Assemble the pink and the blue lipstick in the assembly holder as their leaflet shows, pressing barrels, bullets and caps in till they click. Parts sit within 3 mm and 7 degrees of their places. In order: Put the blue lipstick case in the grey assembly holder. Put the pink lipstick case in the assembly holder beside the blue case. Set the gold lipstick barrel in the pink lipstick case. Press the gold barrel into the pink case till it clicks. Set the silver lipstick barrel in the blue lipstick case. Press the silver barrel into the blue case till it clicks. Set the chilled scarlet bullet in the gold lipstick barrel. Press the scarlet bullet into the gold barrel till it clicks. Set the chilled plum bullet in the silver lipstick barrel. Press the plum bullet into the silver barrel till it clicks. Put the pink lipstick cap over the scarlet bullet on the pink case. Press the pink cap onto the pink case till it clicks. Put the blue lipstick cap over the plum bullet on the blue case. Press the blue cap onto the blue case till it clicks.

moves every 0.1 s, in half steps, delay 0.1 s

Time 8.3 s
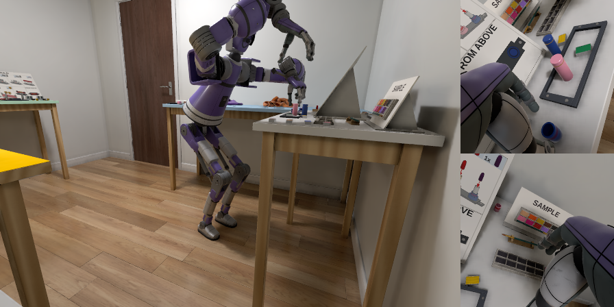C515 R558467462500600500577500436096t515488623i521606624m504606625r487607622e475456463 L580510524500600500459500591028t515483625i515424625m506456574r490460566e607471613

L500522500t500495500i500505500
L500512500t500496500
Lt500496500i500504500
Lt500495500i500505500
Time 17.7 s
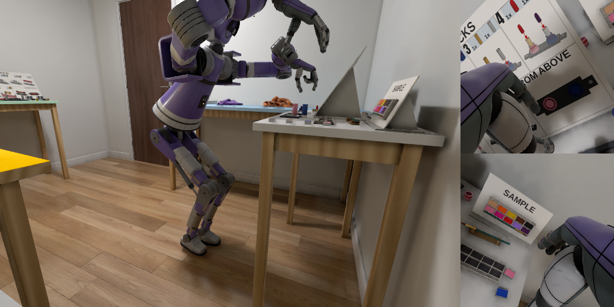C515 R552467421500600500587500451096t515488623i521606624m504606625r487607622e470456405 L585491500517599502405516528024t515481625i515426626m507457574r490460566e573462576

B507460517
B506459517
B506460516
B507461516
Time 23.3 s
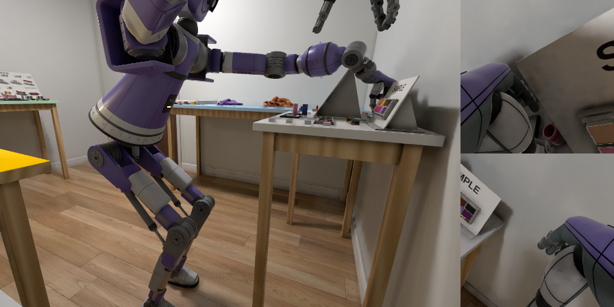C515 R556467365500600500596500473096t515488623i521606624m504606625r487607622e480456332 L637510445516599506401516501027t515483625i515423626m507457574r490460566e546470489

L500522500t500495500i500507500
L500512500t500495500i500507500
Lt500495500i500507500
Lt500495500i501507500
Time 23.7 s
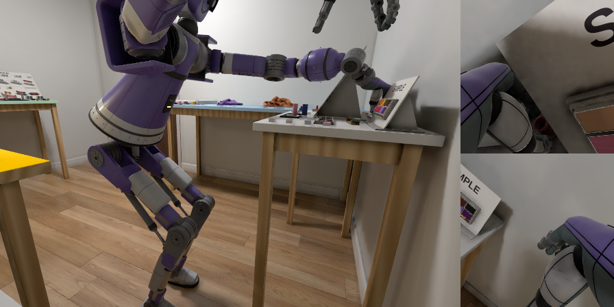C515 R556467365500600500596500473096t515488623i521606624m504606625r487607622e480456332 L637515445516599506401516501014t515474625i515433626m507457574r490460566e545472489

Lt500495500i501507500
Lt500495500i501507500
Lt500497499i500505499
Lt501492498i501508497m500500498r500500499
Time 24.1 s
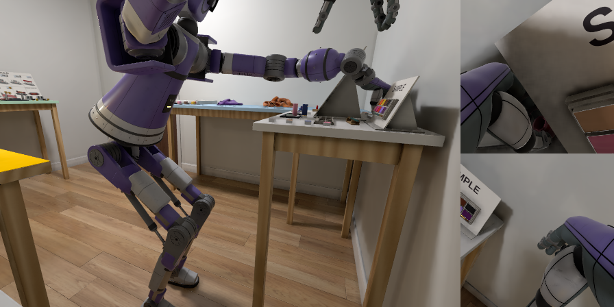C515 R556467365500600500596500473096t515488623i521606624m504606625r487607622e480456332 L637515445516599506401516501009t515471625i515438627m507457574r490460566e545472489

Lt501488496i502512495m500500497r500500497
Lt501487496m500500497
L500498500m500500497r500500497
L500486500m500500497r500500497
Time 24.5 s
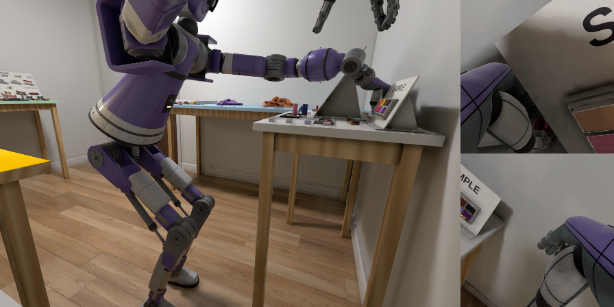C515 R556467365500600500596500473096t515488623i521606624m504606625r487607622e480456332 L637515445516599506401515501008t515471624i516439625m507457571r490460563e545472489

L500472500m500500497e502478502
L490466501502496500500m500500497r500500497
L478464501504492501500
L466472502506490501500m500500497r500499497
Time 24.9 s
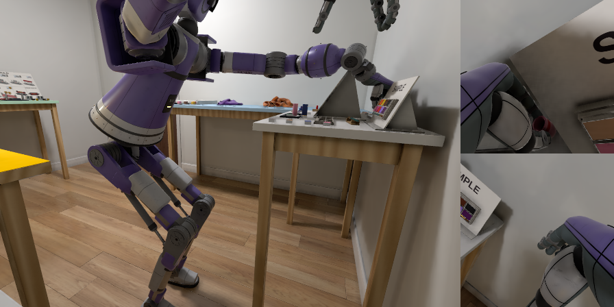C515 R556467365500600500596500473096t515488623i521606624m504606625r487607622e480456332 L636510445516599507401516500008t515470624i516439625m507457568r490460560e546469490

L458478501506492501500
L450484500m500500497
L445488497500498500500m500499498r500499499
L438490491500500498500
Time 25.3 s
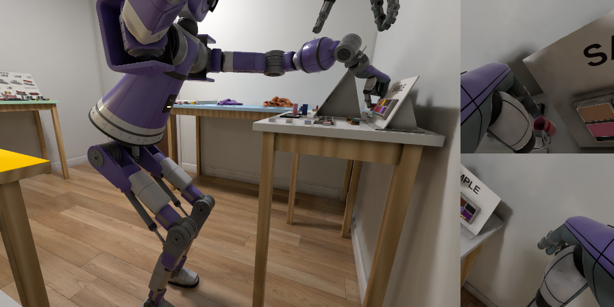C515 R556467365500600500596500473096t515488623i521606624m504606625r487607622e480456332 L626505445515598511401515495008t515470624i516439625m507456564r490459557e546467498

L430488486500504498500
L422486489496508500500e493494545
L415482500495510505500e490490554
L410478519497512506500e484492566
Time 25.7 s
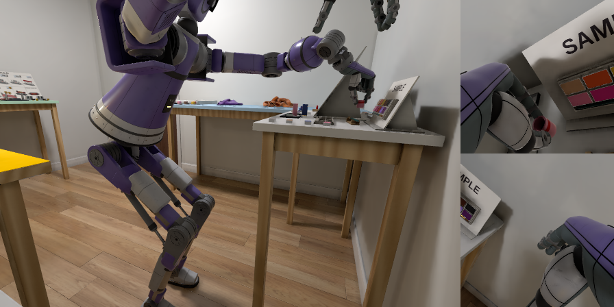C515 R556467365500600500596500473096t515488623i521606624m504606625r487607622e480456332 L612502443517598509402517498008t515470624i516439625m507456564r490458556e545467505

L412478537499516506500e477494577
L414476551499520506500e469492588
L419480560499520506500e461494591
L426482570499522506500e451496595
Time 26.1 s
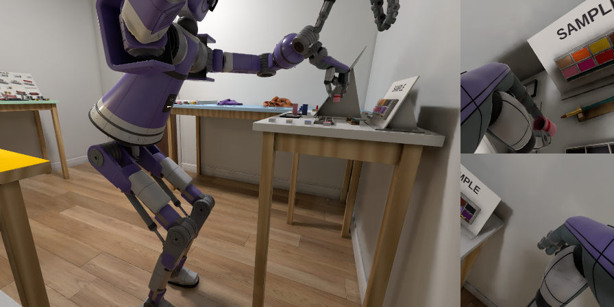C515 R556467365500600500596500473096t515488623i521606624m504606625r487607622e480456332 L593497450515599505401514509008t515470624i516439625m507456564r490458556e540466522

L435488578501524506500e439494596
L444490587501524506500
L455492592501522506500
L462496597501524506500
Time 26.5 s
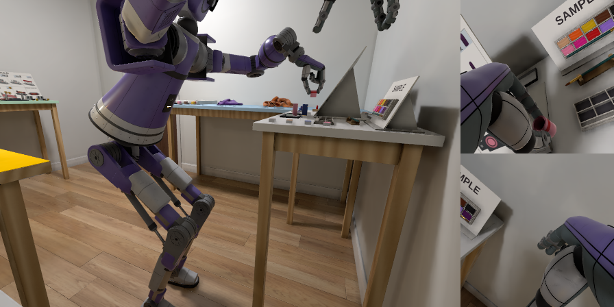C515 R556467365500600500596500473096t515488623i521606624m504606625r487607622e480456332 L579494467513599503404511525008t515470624i516439625m507456564r490458556e527465543

L469498594500524504500
L477500589500520504500
L484498583500518504500
L489500574502516504500
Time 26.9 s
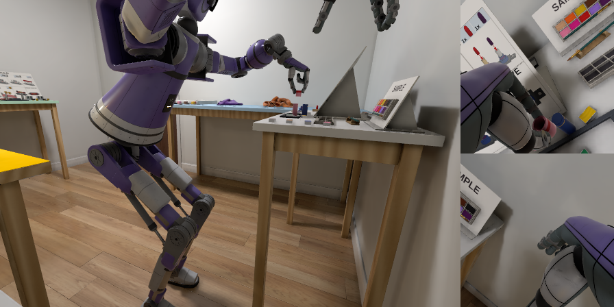C515 R556467365500600500596500473096t515488623i521606624m504606625r487607622e480456332 L571494490510599502410508543008t515470624i516439625m507456564r490458556e502464563

L494500565502514502500
L499500557500512502500
L500500548500510502500
L499500526t502488497m500499499r500499499
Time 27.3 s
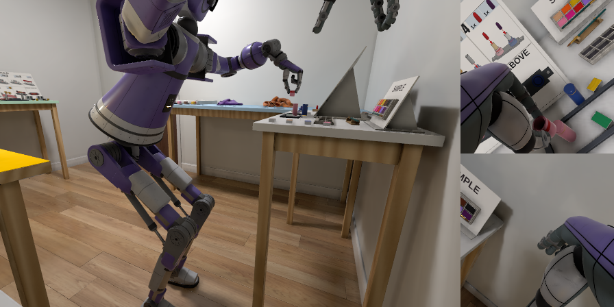C515 R556467365500600500596500473096t515488623i521606624m504606625r487607622e480456332 L570494502509600502414507551008t515470624i516439625m507456564r490458556e494463566

L501500508
hold
L500500500
hold
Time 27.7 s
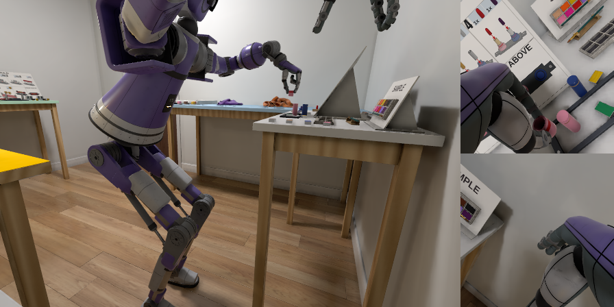C515 R556467365500600500596500473096t515488623i521606624m504606625r487607622e480456332 L570494506508600502416506553009t516471624i516439625m507455563r490457555e491463567

B500501500
B500503499
B499506497
B499509496
B498511496
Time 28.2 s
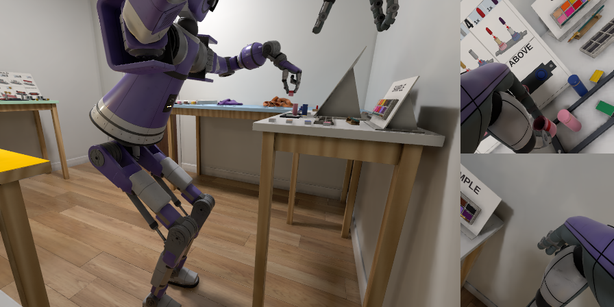C515 R556467366500600500596500473096t515488623i521606624m504606625r487607622e479456334 L570494507508600502416506554009t516471624i516439625m507455563r490457555e493463569

B498513495
B498515494
B498517493
B498519493
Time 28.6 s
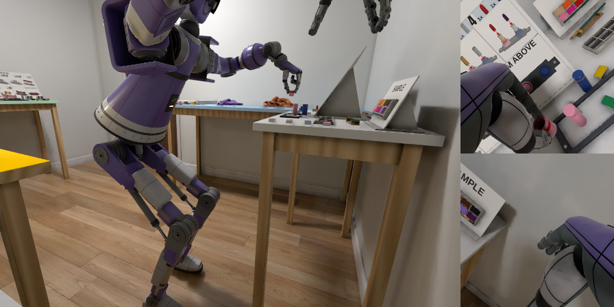C515 R555467370500600500596500471096t515488623i521606624m504606625r487607622e478456340 L572494510508600502417506555009t516471624i516439625m507455563r490457555e495463574

B497521492
B497523491
B497525490
B497527489
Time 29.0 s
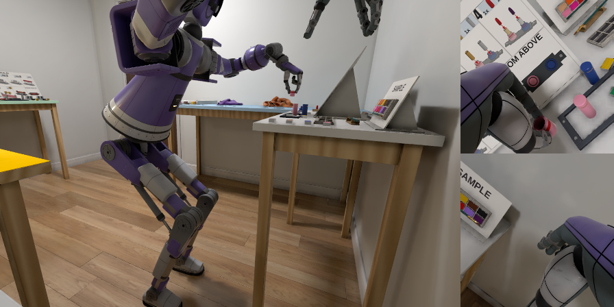C515 R554467377500600500595500469096t515488623i521606624m504606625r487607622e477456348 L575494516508600501418506557009t516471624i516439625m507455563r490457555e500463583

B496529488
B496530488
B496532487
B496534486
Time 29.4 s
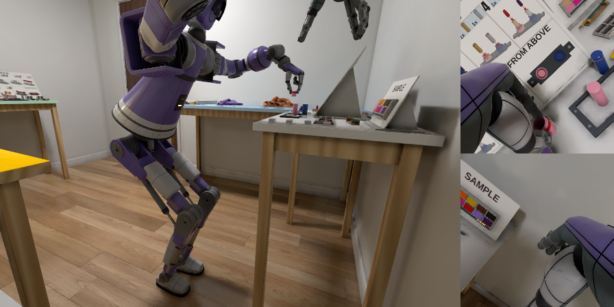C515 R553467385500600500594500465096t515488623i521606624m504606625r487607622e475456360 L579494524508600501420506560009t516471624i516439625m507455563r490457555e507463593

B496535486
B496536486
B496537485
B495537485
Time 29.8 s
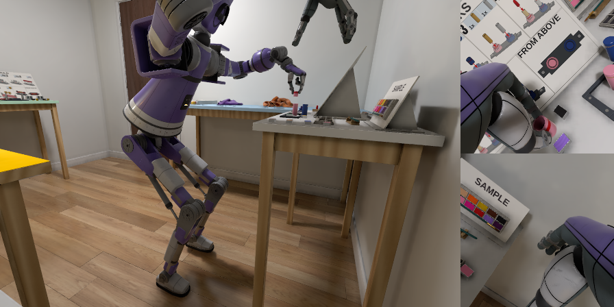C515 R553467396500600500592500461096t515488623i521606624m504606625r487607622e473456374 L585494533508600501423506563009t516471624i516439625m507455563r490457555e516463605

B495538485
B495539485
B496540484
B496539484
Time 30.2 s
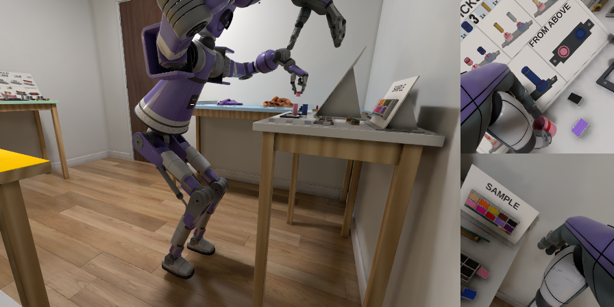C515 R553467407500600500590500457096t515488623i521606624m504606625r487607622e472456389 L591494543509600500426506567009t516471624i516439625m507455563r490457555e526463618

B495540484
B495540484
B495540484
B495540484
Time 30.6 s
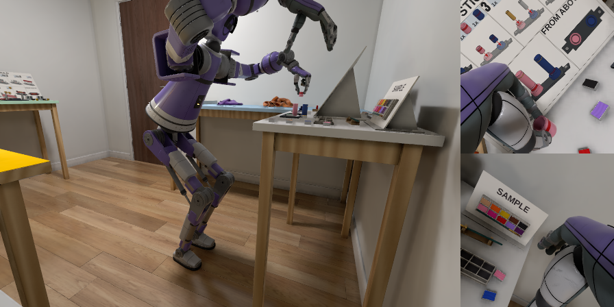C515 R553467418500600500588500453096t515488623i521606624m504606625r487607622e472456405 L598494553509600500429506571009t516471624i516439625m507455563r490457555e537463631

B495540484
B495539484
B496539485
B496538485
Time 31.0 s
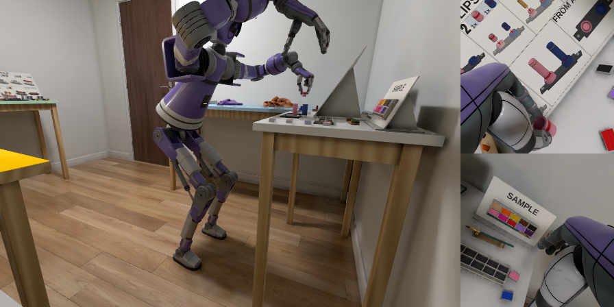C515 R554467429500600500586500449096t515488623i521606624m504606625r487607622e472456416 L605494561508600499432506573009t516471624i516439625m507455563r490457555e545463640

B496537485
B495535486
B496534486
B496533487
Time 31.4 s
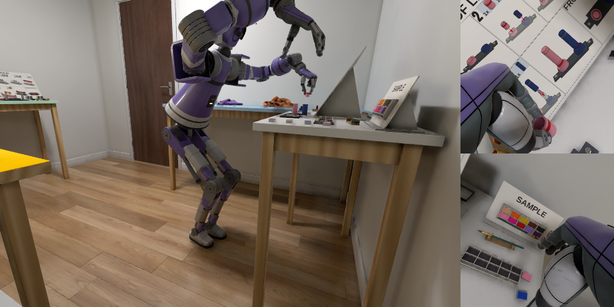C515 R556467439500600500584500445096t515488623i521606624m504606625r487607622e473456431 L612494569508600499436506576009t516471624i516439625m507455563r490457555e556463651

B496531488
B496530488
B497528488
B497526489
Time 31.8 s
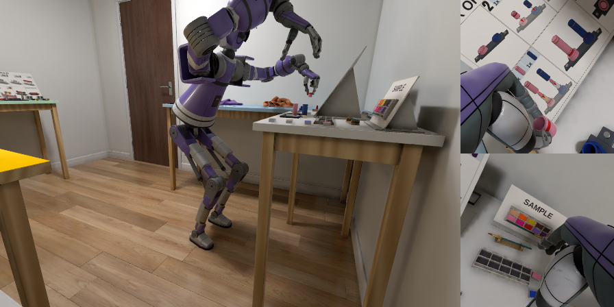C515 R557467449500600500581500442096t515488623i521606624m504606625r487607622e475456446 L619494576508600499439506579009t516471624i516439625m507455563r490457555e568463662

B497524491
B497523491
B497521492
B497519492
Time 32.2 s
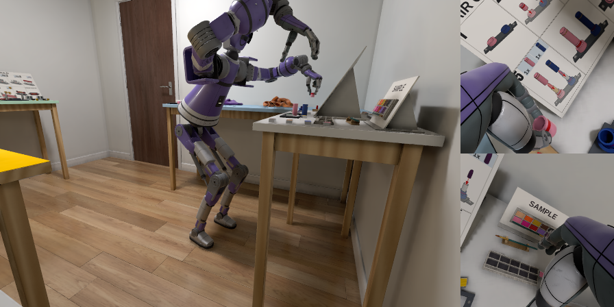C515 R559467456500600500579500439096t515488623i521606624m504606625r487607622e476456455 L625494581508600498442506581009t516471624i516439625m507455563r490457555e576463668

B498517493
B498514494
B499512496
B499510496
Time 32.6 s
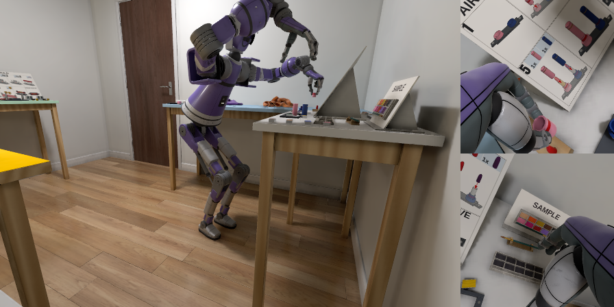C515 R560467460500600500578500438096t515488623i521606624m504606625r487607622e477456459 L628494584508600498443506582009t516471624i516439625m507455563r490457555e579463671

B499507497
B499505498
hold
hold
